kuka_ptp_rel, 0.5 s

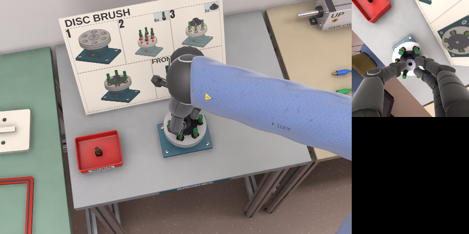R joints 158 25 -140 118 -52 47 -151, 622 -162 1018, -1 0 -100, 79 -61 -1, 18, tips 0 -21 176, 15 19 178, -15 19 178. Torso joints 419. Base. Camera 161 -58 2098, 40 -7 -92, -18 -98 -1

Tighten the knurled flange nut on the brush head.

PTP_REL {A1 -1.58, A2 1.46, A3 2.51, A4 -0.07, A5 -3.07, A6 -0.78, A7 -0.37}
GRIP(9.0)
SET_thumb({thumb_x 0.0, thumb_y 4.9, thumb_z -0.5})
SET_index({index_x 0.0, index_y -4.5, index_z -0.3})
SET_middle({middle_x 0.0, middle_y -5.6, middle_z 0.5})
